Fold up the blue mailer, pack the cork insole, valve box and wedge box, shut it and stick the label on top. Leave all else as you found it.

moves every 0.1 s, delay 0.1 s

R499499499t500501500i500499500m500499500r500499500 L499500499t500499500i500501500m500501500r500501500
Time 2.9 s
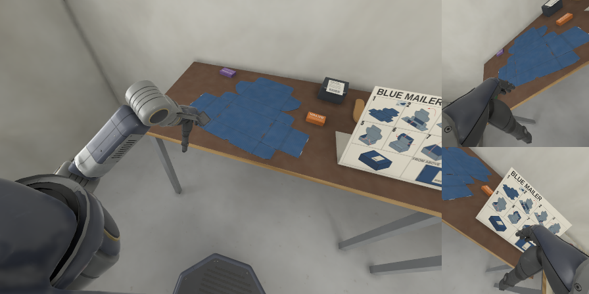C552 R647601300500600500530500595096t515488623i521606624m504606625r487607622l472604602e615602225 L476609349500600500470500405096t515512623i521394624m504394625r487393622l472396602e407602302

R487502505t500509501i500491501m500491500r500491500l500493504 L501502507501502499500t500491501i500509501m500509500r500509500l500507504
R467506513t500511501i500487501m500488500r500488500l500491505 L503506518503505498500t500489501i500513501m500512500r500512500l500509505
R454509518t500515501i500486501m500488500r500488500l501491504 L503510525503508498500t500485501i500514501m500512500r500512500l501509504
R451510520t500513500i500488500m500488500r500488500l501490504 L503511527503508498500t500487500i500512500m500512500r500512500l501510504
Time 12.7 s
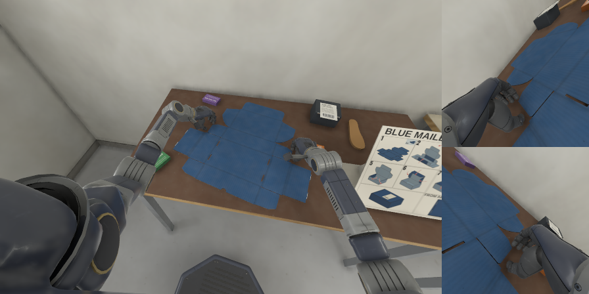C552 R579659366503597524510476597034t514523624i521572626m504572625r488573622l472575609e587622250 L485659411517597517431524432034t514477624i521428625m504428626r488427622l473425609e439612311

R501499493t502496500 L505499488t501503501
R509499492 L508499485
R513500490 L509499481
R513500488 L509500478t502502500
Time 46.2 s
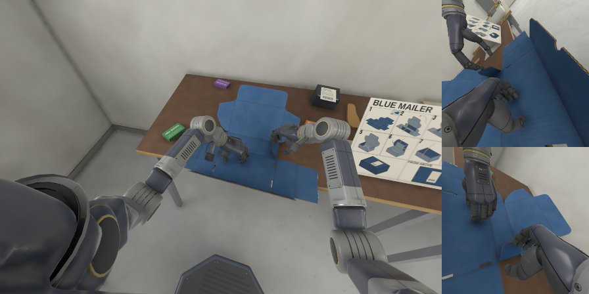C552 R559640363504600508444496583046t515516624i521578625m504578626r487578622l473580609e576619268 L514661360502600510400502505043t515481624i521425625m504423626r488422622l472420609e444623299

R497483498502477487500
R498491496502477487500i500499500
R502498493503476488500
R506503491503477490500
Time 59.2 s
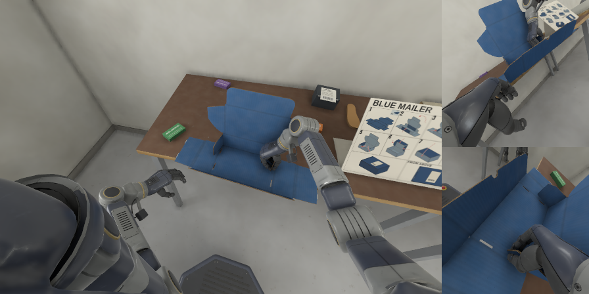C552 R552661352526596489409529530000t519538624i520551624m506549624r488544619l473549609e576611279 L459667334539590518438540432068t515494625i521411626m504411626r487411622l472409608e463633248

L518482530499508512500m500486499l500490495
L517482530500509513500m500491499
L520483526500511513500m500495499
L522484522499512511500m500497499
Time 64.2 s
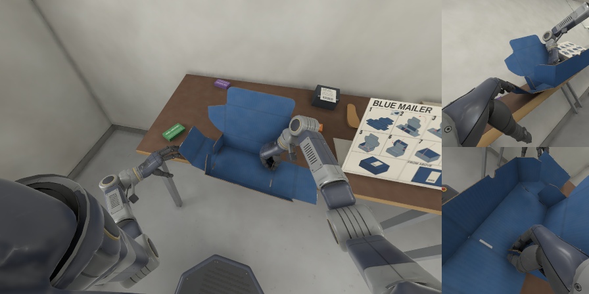C552 R552661352526596487409529530000t519538623i520550624m506548624r488544619l473549609e576611279 L454656354572561532457576452096t515512623i520398625m504393625r485389621l472396602e447634267

L527473492492504494500
L530477490493500494500i502494498
L533482488494495496500r501501500
L534486487496490497500i501499500
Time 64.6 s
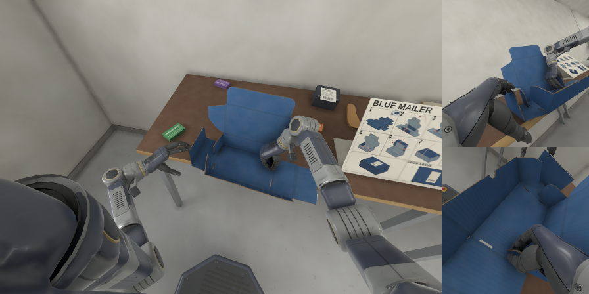C552 R552661352526596488409528530000t519538623i520550624m506548624r488544619l473549609e576611279 L467646349577558525463574444096t515512623i521392623m504393625r487393622l472396602e454635259

L533490487498486499500i500502501
L533494488499485500500e539489457
L535495489499484502500
L536495496497486505500
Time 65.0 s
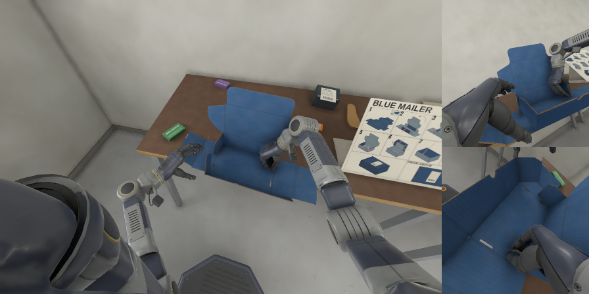C552 R552661352526596488409528530000t519538623i520550624m506548624r488544619l473549609e576611279 L479642344571559538475572436096t515512623i521394624m504393625r488393622l472396602e465632245

L535494512494493508500
L531494524492498510500
L527495526491501512500
L525499521491503513500
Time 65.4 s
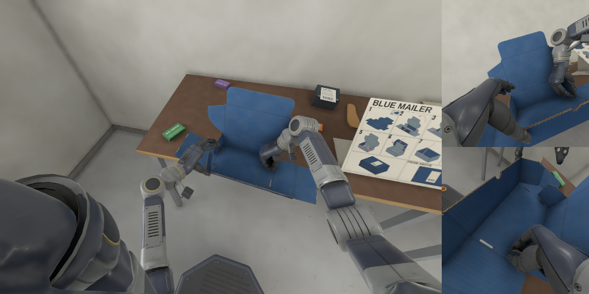C552 R552661352526596488409528530000t519538623i520550624m506548624r488544619l473549609e576611279 L494640350557573537470560426096t514514622i521394624m504393625r488393622l472396602e465631239

L522505512491504514500
L518511506492505515500
L511515504493508515500t501497501
L505516503493510515500
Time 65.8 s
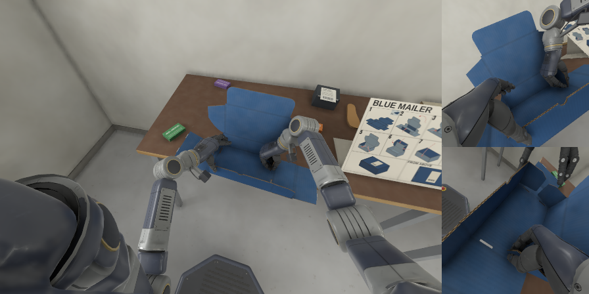C552 R552661352526596488409528530000t519538623i520550624m506548624r488544619l473549609e576611279 L501644353542588522452543423096t515514622i521394624m504393625r488393622l472396602e455634251

L500514502493511514500t501496501
L498510501495510511500t500497501
L498506501497505506500
hold
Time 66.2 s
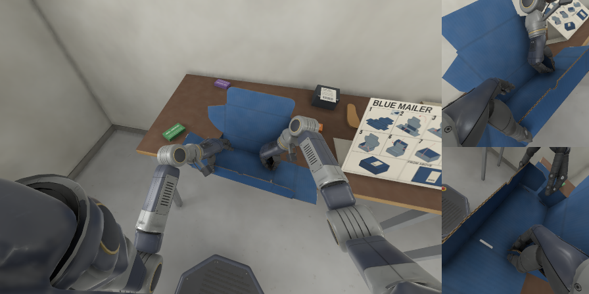C552 R552661352526596488409528530000t519538623i520550624m506548624r488544619l473549609e576611279 L500648352530595511437528428096t517511623i521394624m504393625r488393622l472396602e450635260

Lt498499500
Lt498498500
hold
L501501502500501500500
hold
Lt499499500
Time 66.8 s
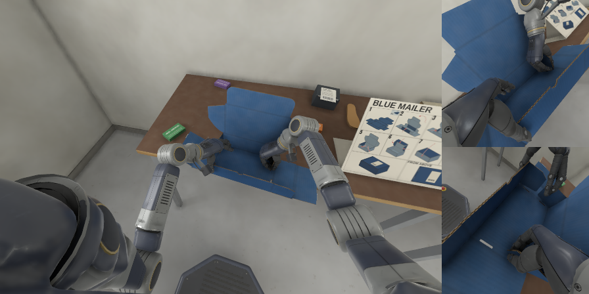C552 R552661352526596488409528530000t519538623i520550624m506548624r488544619l473549609e576611279 L500648352529595511436528428096t515509623i521394624m504393625r488393622l472396602e449635261

Lt499498500
hold
Lt499498500
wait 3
Lt500498501
hold
hold
Lt499499500
hold
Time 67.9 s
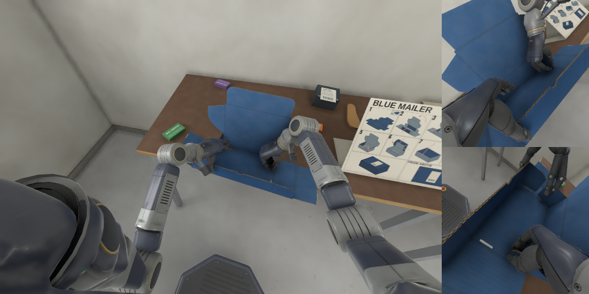C552 R552661352526596488409528530000t519538623i520550624m506548624r488544619l473549609e576611279 L500648352529595511436528428096t515508623i521394624m504393625r488393622l472396602e449635261

hold
hold
hold
Lt500499500
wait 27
Lt499499500
hold
hold
hold
hold
hold
hold
hold
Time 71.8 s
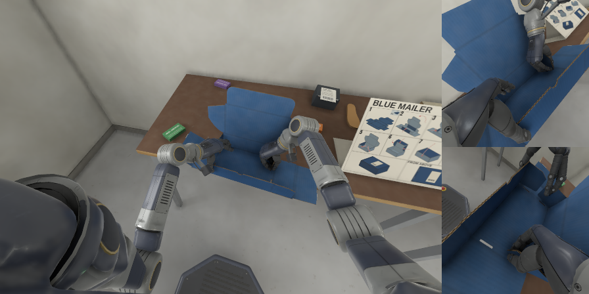C552 R552661352526596488409528530000t519538623i520550624m506548624r488544619l473549609e576611279 L500648352529595511436528428096t516509623i521394624m504393625r488393622l472396602e449635261

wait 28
R504515497491501500500t501535482i499483492l499500500 L485488501
R504515498489501501500t501533484i499484493r501500500 L469476501
R504516499488500501500t500531485i499485493m498494497 L461476500
R504516499487500501500t500530486r500500501 L460482496500500500500
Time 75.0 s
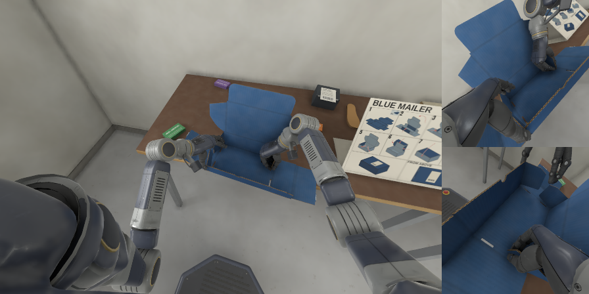C552 R552661352524596483408528528000t520538624i521551625m506548624r489544619l473549609e575608282 L489640352529595511436528428096t515508623i521394624m504393625r488393622l472396602e448635263

R504517499487501501500t500529486i499486493r500501501 L461492491502498499500t500503500
R504518498487501500500t499529487 L464504487506496498500t500504500
R504519497488501500500t499528487i497487494m501496498r500499500 L470518483511494497500
R503520496t498528488i495488495r500499500 L475529481516492496500e559488454
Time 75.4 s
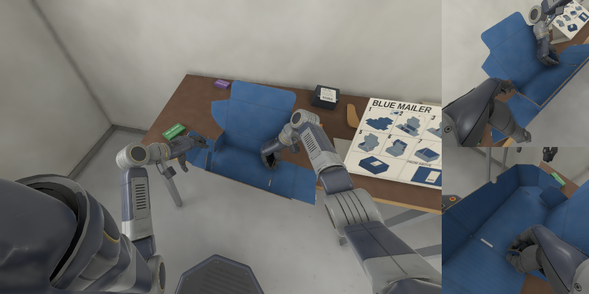C551 R553660353521595477407526526000t521537624i525550624m503547623r488545620l474548609e574604287 L473641347532592523442538428096t515512623i521394624m504393625r488393622l472396602e459634252

R503520496491501498500 L480537480518490495500
R504520496 L483540482518490494500
L489545487517491494500
L495548493516491493500e521491499
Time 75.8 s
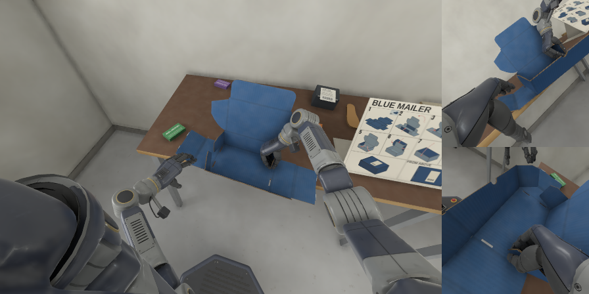C551 R552660353521595476407527526000t520538623i520552625m504547623r488544620l473549609e573603288 L465657339535578552457562435096t515512623i521394624m504393625r488393622l472396602e480626240

L501549498515492493500e510498508
L504550502514493493500
L507550506513494493500
L509546508512495494500
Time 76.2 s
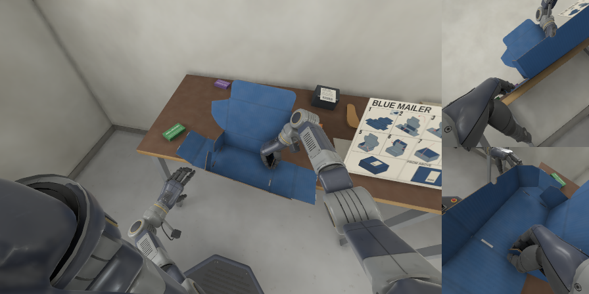C551 R552660353521595476407527526000t520538623i520552625m504547623r488544620l473549609e573603287 L467677339537560571473580447096t515512623i521394624m504393625r488393622l472396602e480628245

L506529506507496497500
L503511504
L502503502
hold
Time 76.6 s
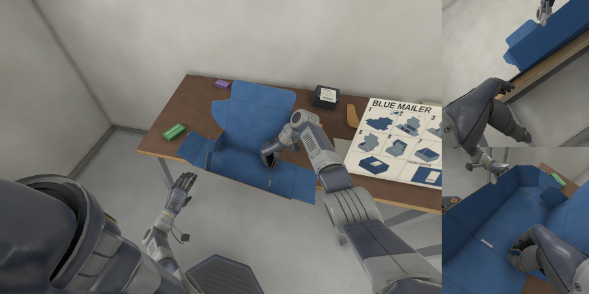C551 R552660353521595476407526526000t520538623i520552625m504547623r488544620l473549609e573604287 L468684340536553577477585452096t515512623i521394624m504393625r488393622l472396602e476630248

hold
hold
L501502503
L502503504
hold
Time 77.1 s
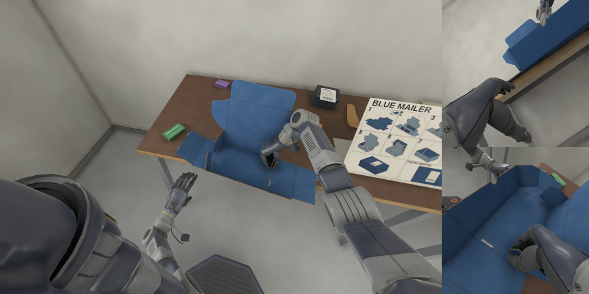C551 R552660353521595476407526526000t520538623i520552625m504547623r488544620l473549609e573603287 L468685340536554576477584451096t515512623i521394624m504393625r488393622l472396602e476630248

hold
hold
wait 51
L500483501499500501500t500487501i500507501m500509500r500507500l500505503
L499465500497501501500t500483501i500512501m500513500r500512500l500509505
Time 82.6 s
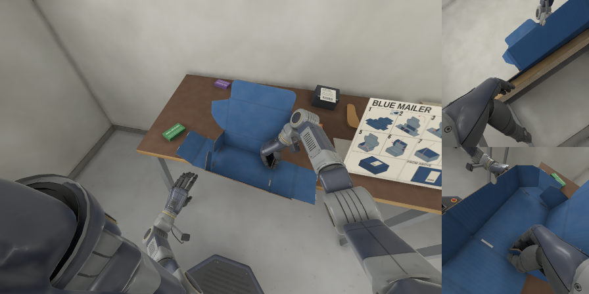C551 R552660353521595476407527526000t520538623i520552625m504547623r488544620l473549609e574603287 L468681340535554576477584451096t515510623i521396625m504395625r488395622l472396603e478629246

L501459502493501502500t500484501i500513501m500513501r500511500l501509505
L502459506489501503500t500486500i500512500m500513500r500511500l501510504e519488484
L502458510485502505500t500487500i500512500m500512500r500512500l501511503e512490485
L503457514483503506500t500494500i500512500m500512500r500511500l500512501e500495488
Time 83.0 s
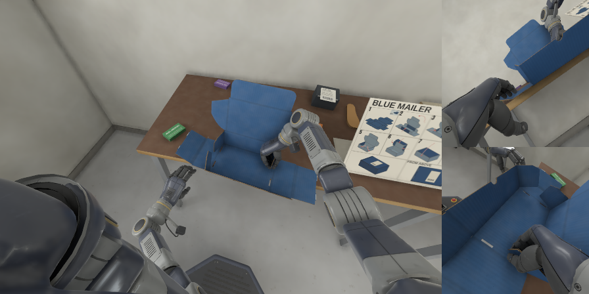C551 R552660353521595476407527526000t520538623i520552625m504547623r488544620l473549609e573603287 L468663341534567566471574439062t515489624i521413625m504413625r488410622l473412609e486624239

L504458516481502506500t500495500i500510500m500506500r500512500l499508500e490502493
L505461518481502506500t500497500i500505500m500505500r500505500e480510502
L508469523481501505500t500498500i500501500m500501500r500505500
L512478530481501504500t501489499i500505499m500504499
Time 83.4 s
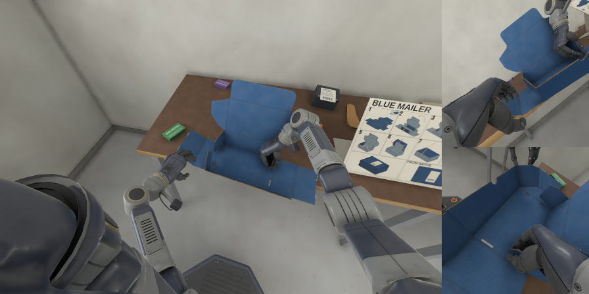C551 R552660353521595476407527526000t520538623i520552625m504548623r488544620l473549609e573603287 L470647347529586543463551423049t515484624i521421625m504420625r488420622l472420609e477628240

L515487535482500503500t500497500i500503500m500501500
L517494537483499503500t500501500i500501500m500501500
L519501537483499502500m500501501
L519506537484499502500
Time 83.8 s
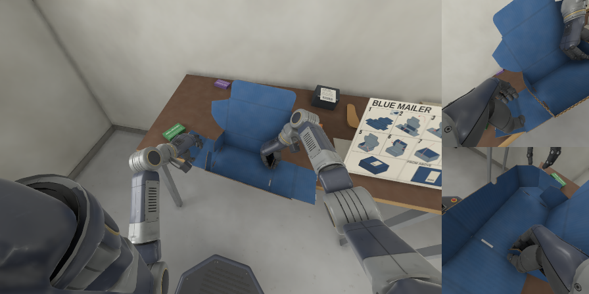C551 R552660353521595476407527526000t520538623i520552625m504548623r488544620l473549609e573603287 L476643359525594522461531413044t515482624i521424625m504421625r488422622l472420609e456634254

L517515533486498502500m500501500
L515524528488498501500
L513531521491498500500
L512533515495498500500
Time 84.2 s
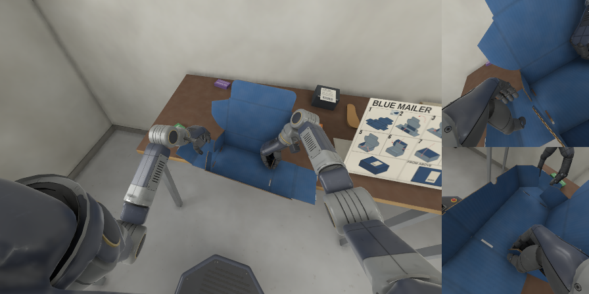C551 R552660353521595476407526526000t520538623i520552625m504547623r488544620l473549609e574604287 L484651372521598503462511408046t515484624i521423625m504423625r488422622l472420609e436630279

L516524504
L522510493502500500500
R504519496 L526503489505501500500
L527502491507501500500
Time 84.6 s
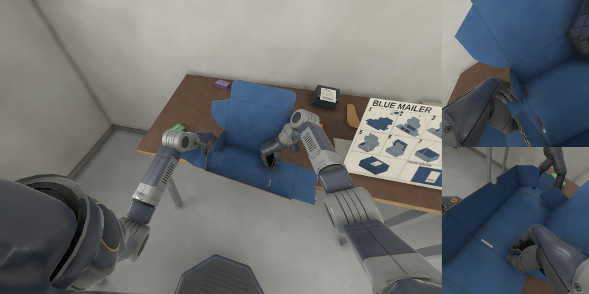C551 R552660353520595477407526526000t520538623i520552625m504547623r488544620l473549609e574604287 L491657370521598504462512408046t515484624i521423625m504423625r488422622l472420609e439631278

L529502496508502501500e506503490
L529502502508503501500i500499500e502501499
L528502509508504501500e500499507
L526502513508505501500e499497514
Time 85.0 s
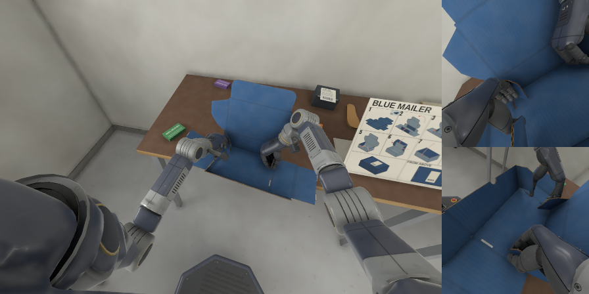C551 R552660353520595476407526526000t520538623i520552625m504547623r488544620l473549609e573604287 L504657370521596516458524412046t515484624i521423625m504423625r488422622l472420609e442632276

L519502512505504501500t500500501
L511502509
L505502506
L502502504500500500500
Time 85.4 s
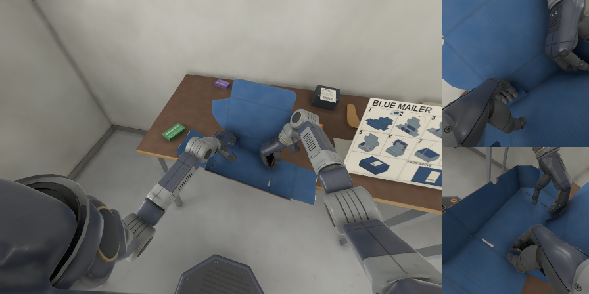C552 R552660353520595476407526526000t520539623i520552625m504548623r488544620l473549609e573603287 L509657373520596520455528415046t515484625i521422625m504424625r488422622l472420609e441631280

Lt500500499m500497500
hold
Lm500497501
Lm500497501
Lt500503500i500498500m500494501r500497500l500497500
